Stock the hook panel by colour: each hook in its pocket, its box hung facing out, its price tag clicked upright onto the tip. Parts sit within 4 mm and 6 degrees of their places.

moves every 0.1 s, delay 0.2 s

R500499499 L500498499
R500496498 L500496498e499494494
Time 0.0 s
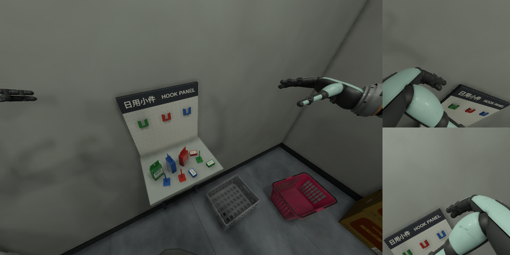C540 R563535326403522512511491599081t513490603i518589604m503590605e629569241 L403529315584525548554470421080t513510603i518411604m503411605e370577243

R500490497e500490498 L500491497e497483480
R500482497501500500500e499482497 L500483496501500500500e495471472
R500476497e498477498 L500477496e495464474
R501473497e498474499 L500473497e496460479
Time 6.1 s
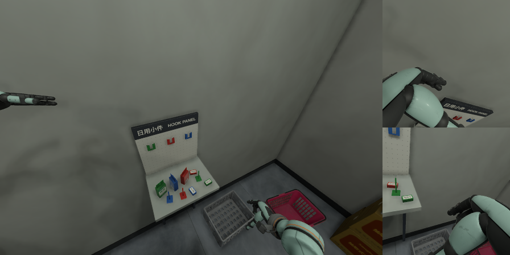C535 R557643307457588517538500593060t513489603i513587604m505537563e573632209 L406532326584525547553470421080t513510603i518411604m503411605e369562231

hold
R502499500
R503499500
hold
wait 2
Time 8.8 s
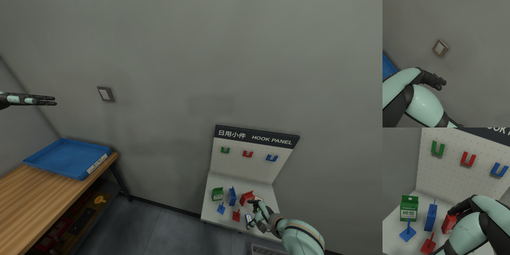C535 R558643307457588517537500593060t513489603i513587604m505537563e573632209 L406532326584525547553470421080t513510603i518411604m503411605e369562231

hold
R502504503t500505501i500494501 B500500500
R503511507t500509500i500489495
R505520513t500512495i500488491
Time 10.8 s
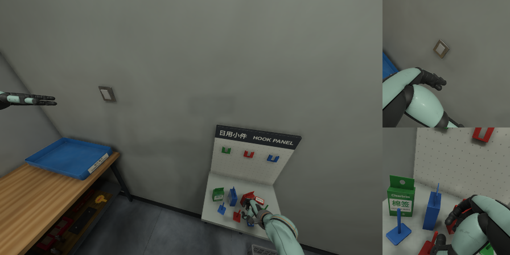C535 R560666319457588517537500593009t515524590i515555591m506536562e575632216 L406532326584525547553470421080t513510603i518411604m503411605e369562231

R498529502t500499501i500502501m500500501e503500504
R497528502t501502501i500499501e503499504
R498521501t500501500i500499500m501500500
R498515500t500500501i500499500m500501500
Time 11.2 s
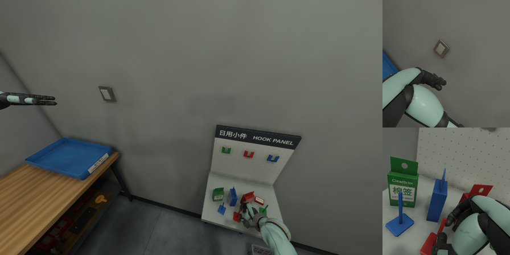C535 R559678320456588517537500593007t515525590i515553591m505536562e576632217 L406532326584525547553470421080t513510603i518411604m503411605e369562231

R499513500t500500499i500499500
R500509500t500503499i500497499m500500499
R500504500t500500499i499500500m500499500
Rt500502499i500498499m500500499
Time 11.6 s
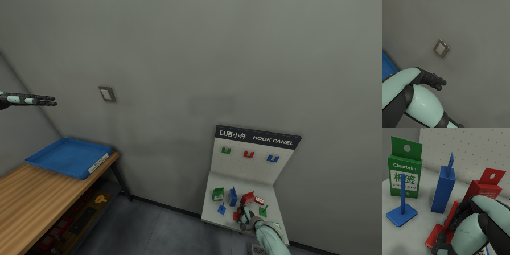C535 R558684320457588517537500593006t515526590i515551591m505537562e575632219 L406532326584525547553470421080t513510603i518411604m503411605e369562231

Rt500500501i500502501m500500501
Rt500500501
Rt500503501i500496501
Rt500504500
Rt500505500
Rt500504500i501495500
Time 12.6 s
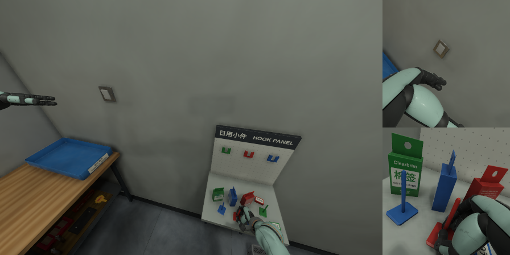C535 R558685320457588517537500593000t515531591i516546592m505537563e575632219 L406532326584525547553470421080t513510603i518411604m503411605e369562231

Rt501505498i501496498
Rm500500497
Rm500500497
hold
Rm500500497
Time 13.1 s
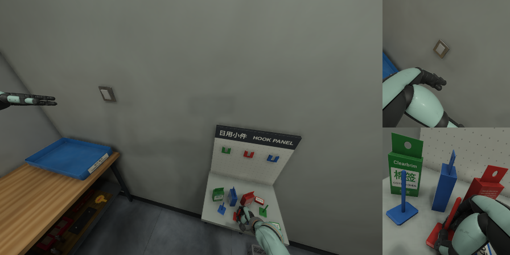C535 R558685320457588517537500593000t515531590i516546592m506537559e575632219 L406532326584525547553470421080t513510603i518411604m503411605e369562231

hold
hold
Rm500501498
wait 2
R501488500
R501476500
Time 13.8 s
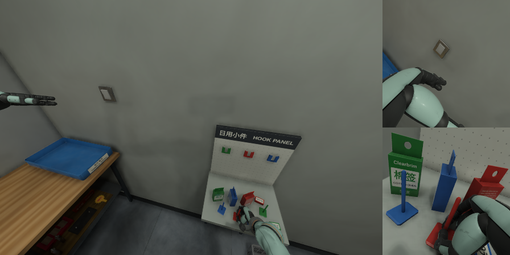C535 R558685320457588517537500593000t515531590i516546592m506538554e575632219 L406532326584525547553470421080t513510603i518411604m503411605e369562231

R501470500
R500468501499499499500
R501462504498493494500
R503457507496486488500
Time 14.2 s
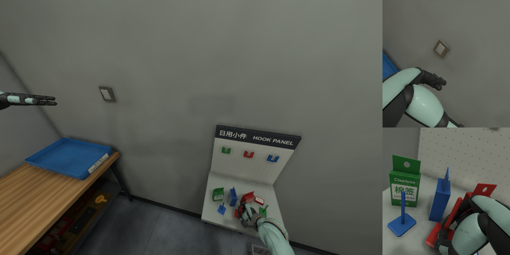C535 R558673320457589516536500593000t515531590i516546592m506538554e575632218 L406532326584525547553470421080t513510603i518411604m503411605e369562231

R504460509494481483500
R504466511493478480500
R505470512492477479500
R504473513492477480500
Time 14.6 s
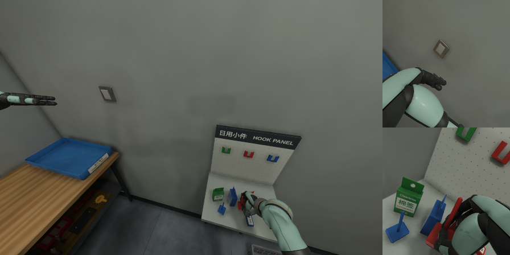C535 R560656323478598500511502599000t515531590i516546592m506538554e583628230 L406532326584525547553470421080t513510603i518411604m503411605e369562231

R504476513492478480500
R504477512493478479500
R504478512493477479500
R504480512492478480500
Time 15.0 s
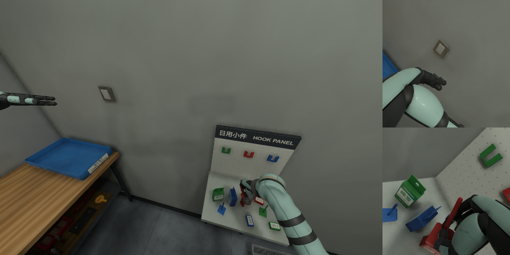C535 R562646328513598487479515596000t515531590i516546592m506538554e589621247 L406532326584525547553469421080t513510603i518411604m503411605e369562231

R504481512492478480500
R504482512493478480500
R505483512493478480500
R505484512493478480500
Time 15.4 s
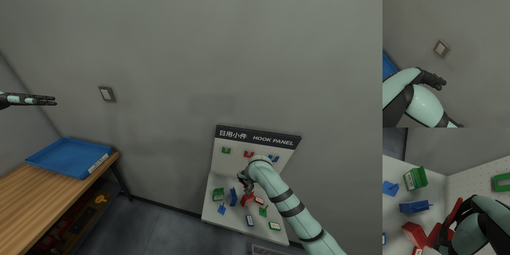C535 R565638333543589486458534584000t515531590i516546592m506538554e590614259 L406532326584525547553470421080t513510603i518411604m503411605e369562231

R505485513493477480500
R505485513493478479500
R506485513493478480500
R506486514493478480500
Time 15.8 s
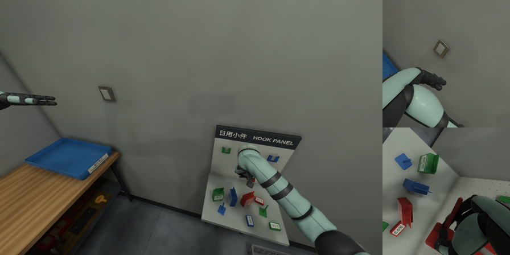C535 R568631340572569498447558562000t515531590i516546592m506538554e590605270 L406532326584525547553469421080t513510603i518411604m503411605e369562231

R507487514494478480500
R507487514494477480500
R507488515493477480500
R508489516493478479500
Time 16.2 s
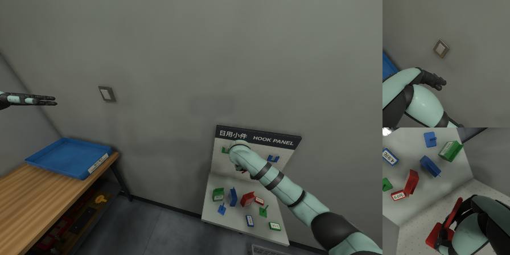C535 R571624348588541523453582533000t515531590i516546592m506538554e589596278 L406532326584525547553469421080t513510603i518411604m503411605e369562231

R509489517493478479500
R509489518493478480500
R510490519493477480500
R510492521493478480500
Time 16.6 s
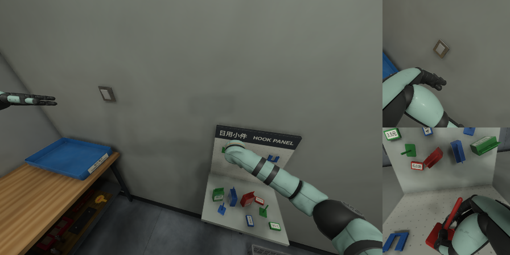C535 R574619357585517550475596510000t515531590i516546592m506538554e590588282 L406532326584525547553469421080t513510603i518411604m503411605e369562231

R510494520494481483500
R508496517495484487500
R504498510497491492500
R502498502
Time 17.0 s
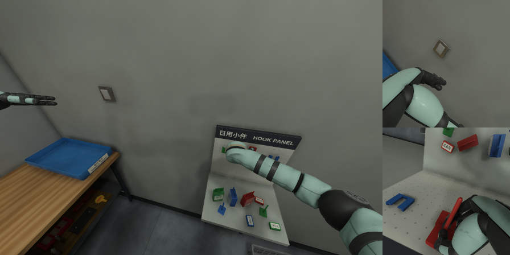C535 R578616367569502572500600497000t515531590i516546592m506538554e591582284 L406532326584525547553469421080t513510603i518411604m503411605e369562231

hold
hold
hold
hold
hold
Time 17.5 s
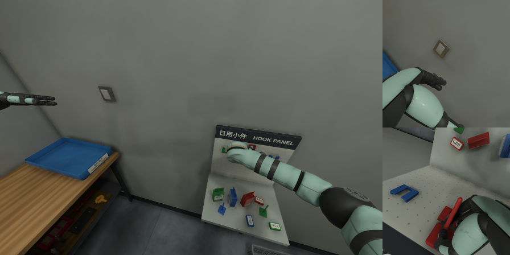C535 R578616368568501573503600496000t515531590i516546592m506538554e591582284 L406532326584525547553469421080t513510603i518411604m503411605e369562231

R500499498
hold
R501498498
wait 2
R502500502499498501500
R502502505499497502500
R502503504499498501500
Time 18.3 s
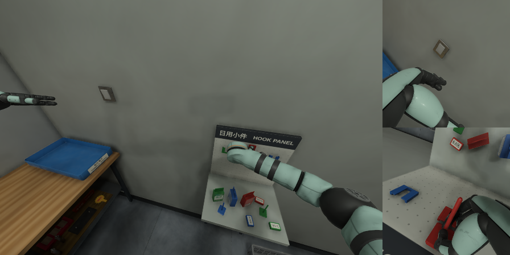C535 R578616368568501574503600496000t515531590i516546592m506538554e592582284 L406532326584525547553469421080t513510603i518411604m503411605e369562231

R501504501
R501505499
R501505498
hold
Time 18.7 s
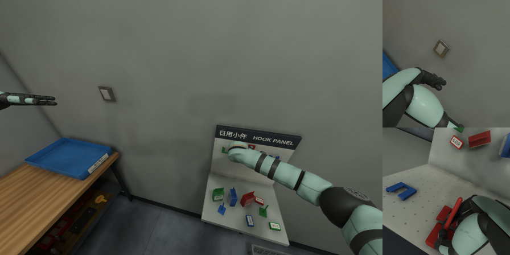C535 R578619370566503575501600495000t515531590i516546592m506538554e591582284 L406532326584525547553469421080t513510603i518411604m503411605e369562231

R501500499
hold
hold
R500502498
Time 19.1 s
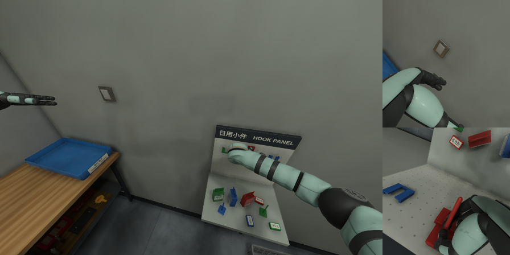C535 R578620370566503575501600495000t515531590i516546592m506538554e591582284 L406532326584525547553469421080t513510603i518411604m503411605e369562231

R500505498500499501500
R501508499
R501510499
R500510499
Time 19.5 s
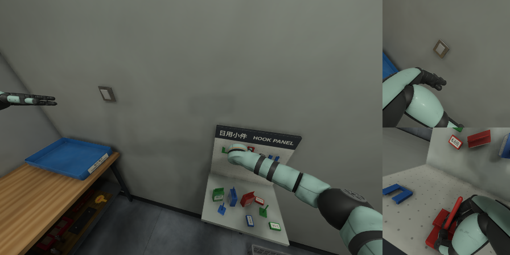C535 R578622370565504576501600495000t515531590i516546592m506538554e591583284 L406532326584525547553469421080t513510603i518411604m503411605e369562231

R500509498
R501507498
R501504499
hold
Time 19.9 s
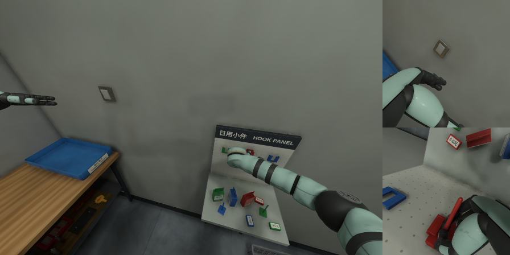C535 R578627370565504576501600495000t515531590i516546592m506538554e589585284 L406532326584525547553469421080t513510603i518411604m503411605e369562231

hold
R501499498
hold
Rt501503498i500497499
Rt500501500i500499500
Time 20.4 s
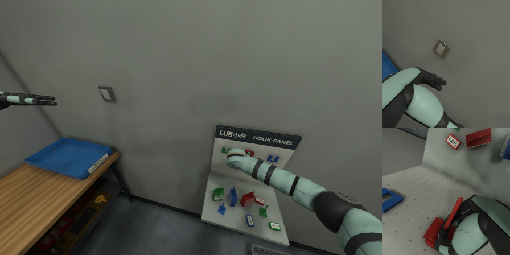C535 R578628370565504576501600495000t515531590i516546592m506538554e589585284 L406532326584525547553469421080t513510603i518411604m503411605e369562231

Rt500499500i500501500
Rt500498500i500501500
Rt500498500i500502500
Rt500497500i500503500
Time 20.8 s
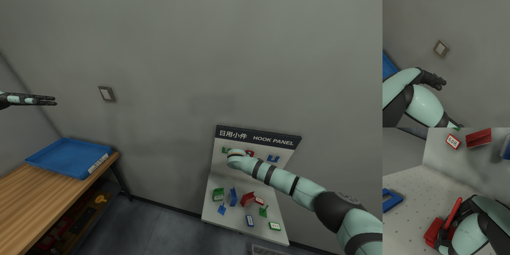C535 R578628370565504576501600495000t515530591i516547592m506538554e589585284 L406532326584525547553469421080t513510603i518411604m503411605e369562231

Rt500496500i500504499
Rt500498500
Ri500503500m500499504
Rt500499500i499502500m500500505
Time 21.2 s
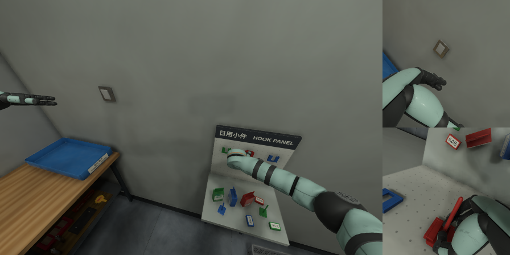C535 R578628370565504576501600495004t515527590i516551592m506538554e589585284 L406532326584525547553469421080t513510603i518411604m503411605e369562231

R500499497t500498500i499503500m500500505
R495499489t500497500i499503500m500500505
R490498479
R488498475
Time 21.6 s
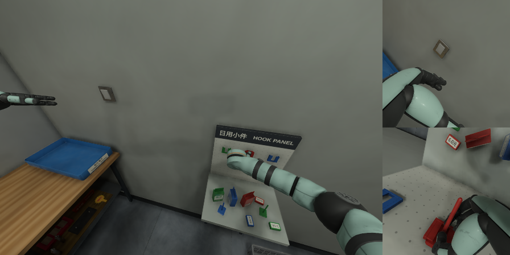C535 R577628368565504576501600495007t515526590i515554592m506537560e590586283 L406532326584525547553469421080t513510603i518411604m503411605e369562231

R487499474500500499500
R485503472496496496500
R483508470492490492500
R483512472488485488500e504504495
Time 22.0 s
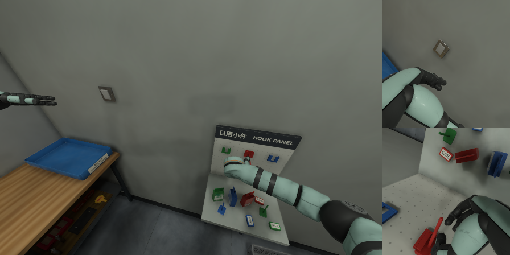C535 R571629357563504578503600492009t515524590i515555592m506537562e593590279 L406532326584525547553469421080t513510603i518411604m503411605e369562231

R483516475484481484500
R484517477482479483500
R485517479482478483500
R486516481482478483500
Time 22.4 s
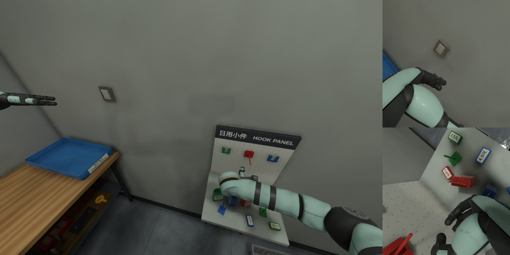C535 R562636346541512591530592475009t515524590i515555592m506537562e594592277 L406532326584525547553470421080t513510603i518411604m503411605e369562231

R487516482482479483500
R487516484482479483500
R487515485482478483500
R488515485482478483500
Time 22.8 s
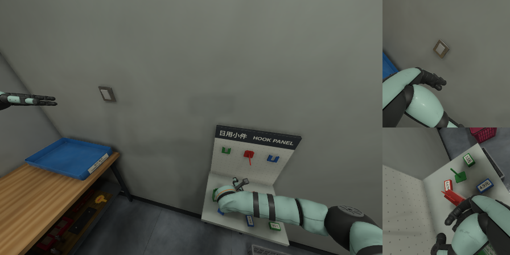C535 R556644339518527595558575468009t515524590i515555592m506537562e594591278 L406532326584525547553470421080t513510603i518411604m503411605e369562231

R488515486482479483500
R488515487482479484500
R488515488482479484500
R489514489482478483500
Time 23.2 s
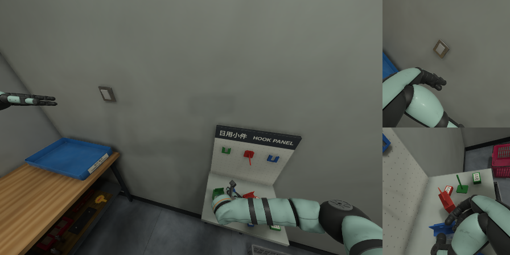C535 R549653332495554584587543477009t515524590i515555592m506537562e591589281 L406532326584525547553470421080t513510603i518411604m503411605e369562231

R490514489482478483500
R490514491482479483500
R491514493483479484500
R493512495485482486500
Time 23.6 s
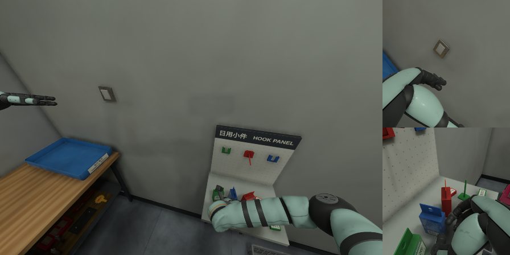C535 R543660327488577563599515501009t515524590i515555592m506537562e585588284 L406532326584525547553470421080t513510603i518411604m503411605e369562231

R496508498488486489500
R499504499494492494500
R501500499498498499500
hold
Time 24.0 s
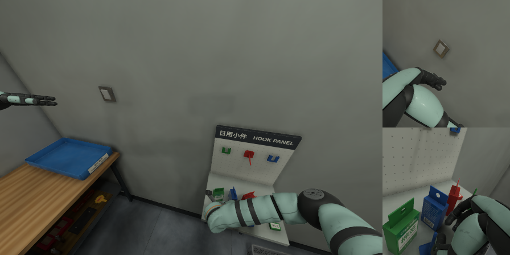C535 R541665326491588546598500521009t515524590i515555592m506537562e581587286 L406532326584525547553469421080t513510603i518411604m503411605e369562231

hold
R500510501
R500522503
R500528503
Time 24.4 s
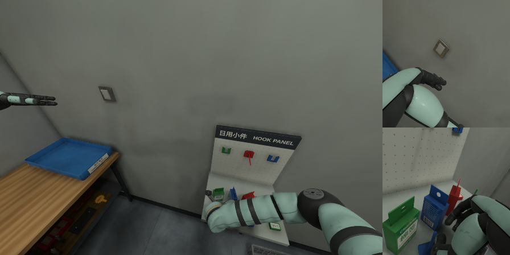C535 R541667326490588546598500520009t515524590i515555592m506537562e580588286 L406532326584525547553470421080t513510603i518411604m503411605e369562231

R500529503t500503500i500497500
R500523502t500502499i500497499
R500517501t500502500i500498500
R500513501t500501499i500498499
